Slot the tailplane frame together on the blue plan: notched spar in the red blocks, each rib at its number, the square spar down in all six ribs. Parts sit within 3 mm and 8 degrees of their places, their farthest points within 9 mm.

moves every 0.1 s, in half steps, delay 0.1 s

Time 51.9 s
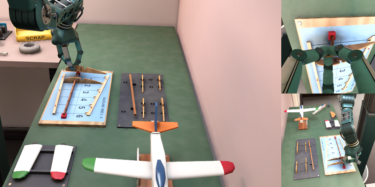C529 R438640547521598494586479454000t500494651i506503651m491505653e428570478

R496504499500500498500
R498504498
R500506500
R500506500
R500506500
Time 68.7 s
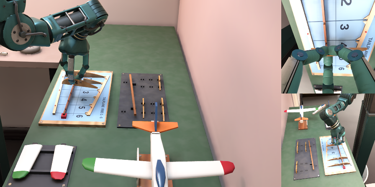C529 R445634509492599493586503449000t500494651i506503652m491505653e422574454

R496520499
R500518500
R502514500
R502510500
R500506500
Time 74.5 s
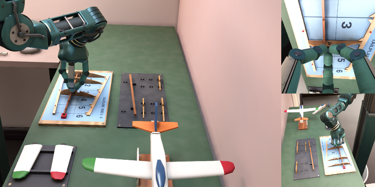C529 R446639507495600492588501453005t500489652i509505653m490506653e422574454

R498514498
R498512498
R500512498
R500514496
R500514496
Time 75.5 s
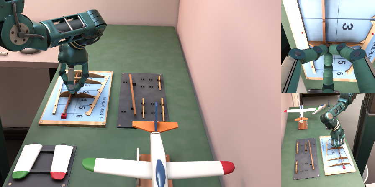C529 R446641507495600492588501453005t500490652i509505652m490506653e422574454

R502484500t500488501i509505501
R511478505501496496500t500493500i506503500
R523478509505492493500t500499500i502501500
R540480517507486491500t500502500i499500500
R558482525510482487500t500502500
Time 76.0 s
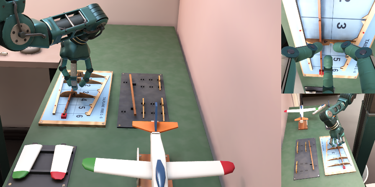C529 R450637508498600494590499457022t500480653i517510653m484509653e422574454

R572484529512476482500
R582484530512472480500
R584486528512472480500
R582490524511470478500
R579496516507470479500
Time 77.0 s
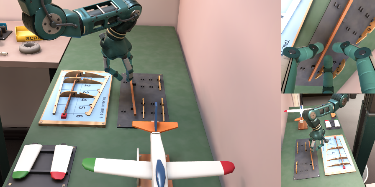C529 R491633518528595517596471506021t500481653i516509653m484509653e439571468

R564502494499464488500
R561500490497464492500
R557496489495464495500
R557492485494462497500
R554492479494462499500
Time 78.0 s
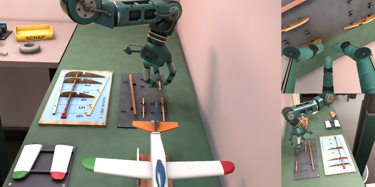C529 R518632508517595528568468566021t500481653i516509653m484509653e461562475

R509516457493466505500
R503516461495472505500
R500516470497480504500
R498514480496486502500
R499510490
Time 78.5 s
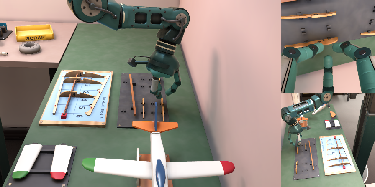C529 R519637498506596527550474582021t500481653i516509653m484509653e466560473

R500510498
R502508500
R500504500500500500500
R500502500
hold
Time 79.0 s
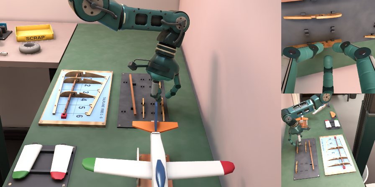C529 R519639498505596526549475584021t500481653i516509653m484509653e467559473

hold
hold
R500506502
R500514502
R502520502
R502522502
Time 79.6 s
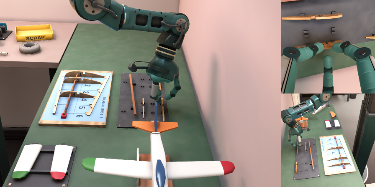C529 R519641498505596526549475584021t500481653i516509653m484509653e467559473

R500522502
R498520500
R498514500
R500510500
hold
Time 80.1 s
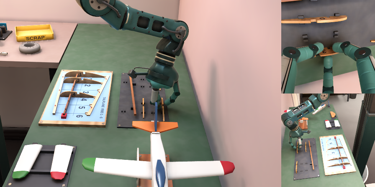C529 R519646498505596526549475584021t500481653i516509653m484509653e470556475

hold
hold
Rt500506500i495497500m505497500
hold
Rt500506500i495497500m505497500
Rt500506499i494497499m506497499
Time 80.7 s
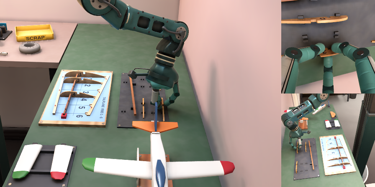C529 R519646498505596526549475584013t500485653i513508653m487507653e471556475

Rt500506499i494497499m505497499
Rt500504499i494497499m501499499
Rt500499500i495497499
Rt500505497i493496496m509495495
Rt500514492i483490487m520488487
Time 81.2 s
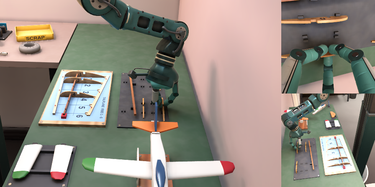C529 R519646498505596526549475584005t500490653i508504653m489507653e471556475

Rt500522487i474485478m530483478
Rt500522486i472484476m531482475
hold
hold
R502494500
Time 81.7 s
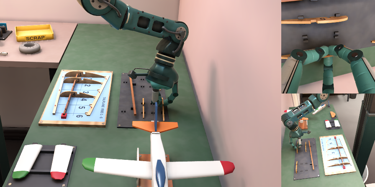C529 R519646498505596526549475584000t500494651i506503651m491505652e471556475

R502486500
R502476500
R500470500
R494468499500498500500
R490468501500494500500
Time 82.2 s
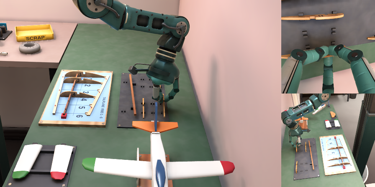C529 R520641498505596526549475584000t500494651i506503651m491505652e468558474

R481474506500488500500
R471480510502482502500
R457490511502474502500
R449496514502468502500
R441498515502464502500
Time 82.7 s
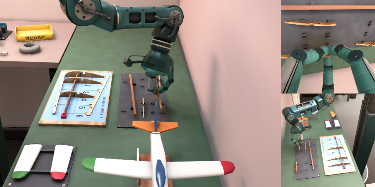C529 R513635500501596527537474589000t500494651i506503651m491505652e460563472

R440498518502462502500
R438498518502462502500
R440500518502462502500
R440500518502462502500
R440498518502462502500
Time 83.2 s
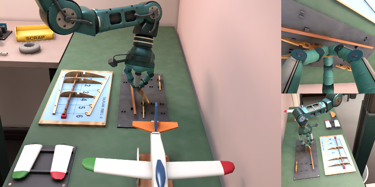C529 R497635504490596528505473596000t500494651i506503651m491505652e448568471

R438498518502462502500
R438500518502462502500
R440500518502462502500
R440498518502462502500
R440498518502462502500
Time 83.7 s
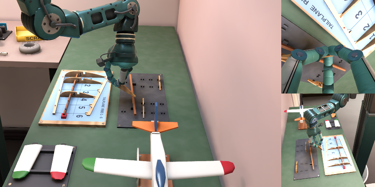C529 R480635509480595524472471592000t500494651i506503651m491505652e438571468

R440498518502462502500
R440498518502464502500
R440498518502464502500
R440498518502462502500
R440500518502462504500
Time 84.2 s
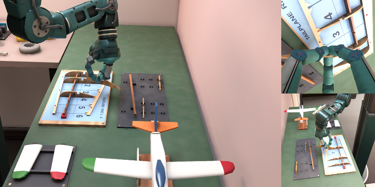C529 R464634514472595517443470576000t500494651i506503651m491505652e430573465

R440500518502464504500
R444500517502466502500
R454502516502472502500
R465508510502478502500
R476514505502486502500
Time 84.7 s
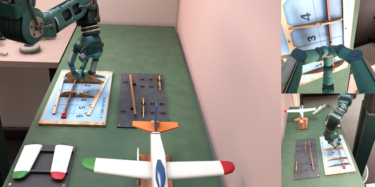C529 R449634518467594508422468554000t500494651i506503651m491505652e427573463

R488518503502492502500
R496520502
R498520500
R500516500
R500510500
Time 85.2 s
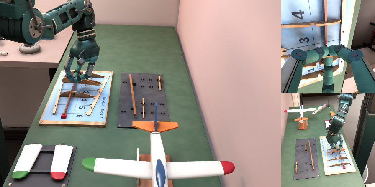C529 R446639519465593507419466548000t500494651i506503651m491505652e426573463

R500504500
R500502500
hold
hold
hold
R500502500498498500500
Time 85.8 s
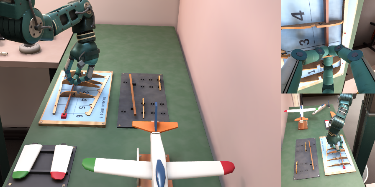C529 R445640519465593507419466548000t500494651i506503651m491505652e426573463

hold
R498504502498498500500
R498504502
R500506500
R500506500
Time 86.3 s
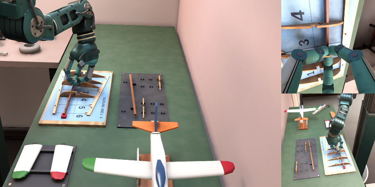C529 R445641519465593505418467547000t500494651i506503651m491505652e426573464

R500506500
R500506500
R500506500i473485477
R500508500
R500508500
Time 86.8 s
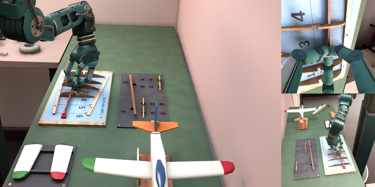C529 R445643519465593505418467547000t500494651i506503651m491505652e426573464

R500506498
R500506498
R498506498
R498508498
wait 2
R500504500
R502500500t500520487m530483477
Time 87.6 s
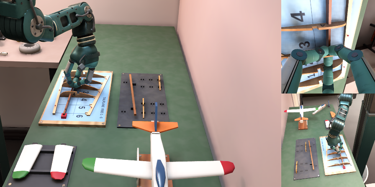C529 R445643519465593506418466547000t500494651i506503651m491505652e426573464

Rt500513492i481489485m523487484
Rt500500498i496498495m508496494
Rt500491502i507504501m496502500
Rt500490502i509505501m495503500
R502500500t500490502i509505502m495503500
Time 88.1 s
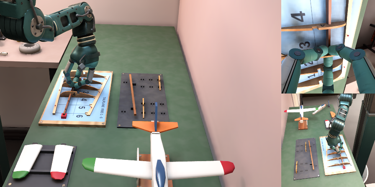C529 R445643519465593505418467547006t500489651i508505651m489507652e427573464

hold
Rt500499500i502501500m499501500
Rt500501500
Ri499499500
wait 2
R502500500
hold
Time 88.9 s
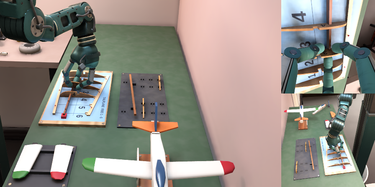C529 R446643519465593505418467547018t500483652i515508653m485509652e427573464

hold
hold
R500492500
R500484500
R500478500
R500474500t500503500i497499500m502499500
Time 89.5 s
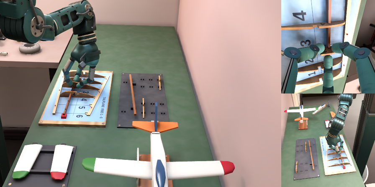C529 R446641519465593505418467547018t500483652i514508653m485509652e427573464

R500482502500498496500t500505500i496497500m504498500
R498492502499500492500t500505500
R499498504500500486500t500504500i497498500m504498500
R499500504502500482500t500503499i496498498m503498499
R499500506501500478500t500508496i489494494m510494495
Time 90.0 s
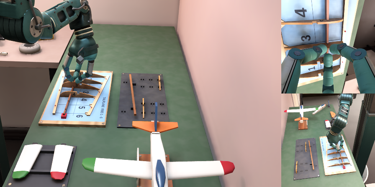C529 R446638520472596505416473547007t500489653i510506653m489506652e426573463

R499500506501500478500t500501499i498499499m501499499
R499500506501500478500t500498501i502501501m499501501
R500500504499500480500i503502502m498501502
R500500504500500484500
R500500504501500490500
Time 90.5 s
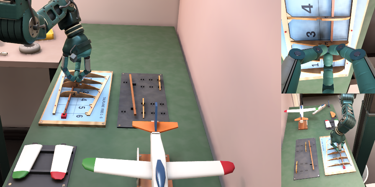C529 R446638521491599505412490547005t500489652i509505652m490505652e424573462

hold
hold
R498502498
R498506498
R498506498
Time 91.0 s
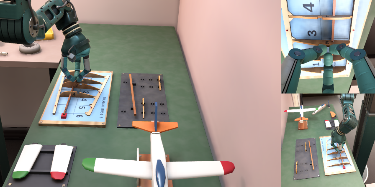C529 R446638521494600506412492547006t500489652i509505652m490506653e424573462

R498506500
R498510500
R498512500
R498514500
R498516500i502501502
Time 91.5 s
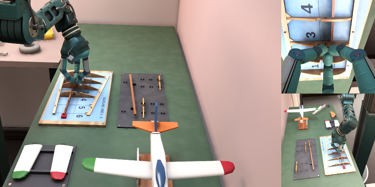C529 R446640521494600506412492547005t500489652i508505651m490505653e424573462

R498514500
R498514500
R500516498i502501502
Rt500499501
hold
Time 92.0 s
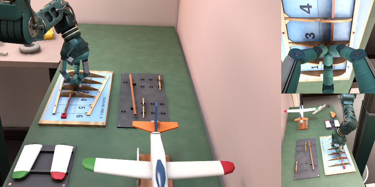C529 R446641521495600506412492547005t500490652i509505652m490505653e424573462

R498516500
Ri503502502
hold
Rt500499502i503502503
R498512500
R498506500t500495502i506504503m497502500
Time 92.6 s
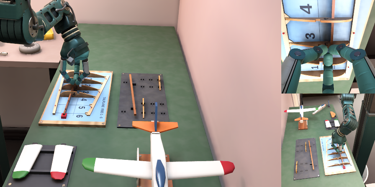C529 R446641521495600506412493547004t500490652i509505652m490505653e424573462

R500498500t500491501i509505502m496503500
R502490500500500500500t500490501i510506502
R509484495500502500500t500495500i508505501
R521482491498506500500t500501499i500500499
R540490483498512500500i497498499
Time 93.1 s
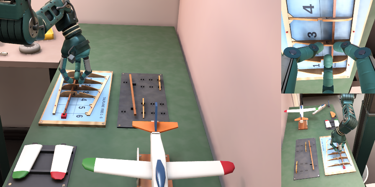C529 R447638521494600506412492548020t500481654i518510654m487508653e424574461

R560496478498516500500i496498499
R577500474496518500500
R589500471496522500500
R595500466496524500500
R596500464496524500500
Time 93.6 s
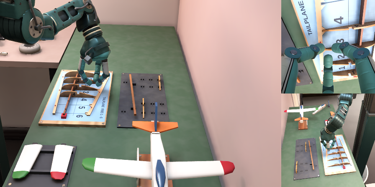C529 R466637514494600504422493562016t500483653i514508653m486508653e426573463

R596500466496524499500
R596500466496524499500
R595500466494524501500
R593500468496524500500
R583500469496522499500
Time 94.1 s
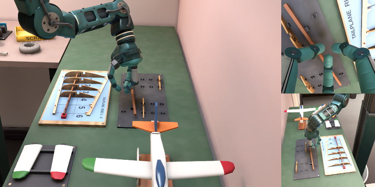C529 R491638505493600502437494578016t500483653i514508653m486508653e437571470

R569500473496518499500
R550502482496512499500
R531504490498508498500
R516506496
R506508499500502500500
